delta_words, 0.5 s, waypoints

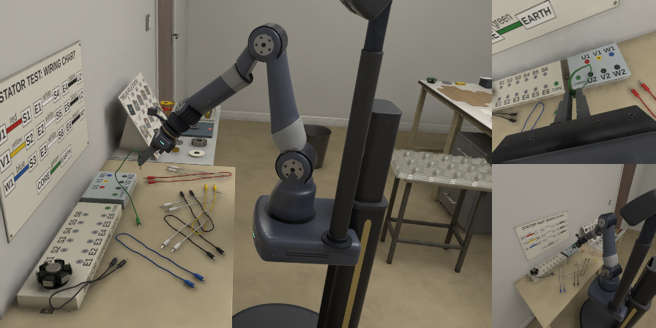R -293 617 1317, -66 75 -8, -6 6 100, 11. Base. Camera 794, 3 42 91, 100 -7 0

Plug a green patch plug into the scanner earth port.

R left 71 down 73 away 3 tipaway 3 ccw 6 tipleft 4 close 11 B500500500
